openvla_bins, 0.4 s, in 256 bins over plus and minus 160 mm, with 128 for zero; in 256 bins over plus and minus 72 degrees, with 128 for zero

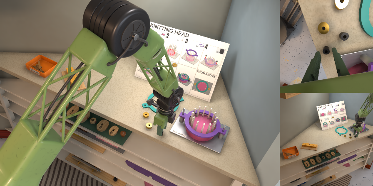R 95 169 1241, -5 72 70, 47 -60 65, 35. Camera 1004, 5 -71 -70

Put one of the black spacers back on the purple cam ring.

127 138 138 128 128 128 85
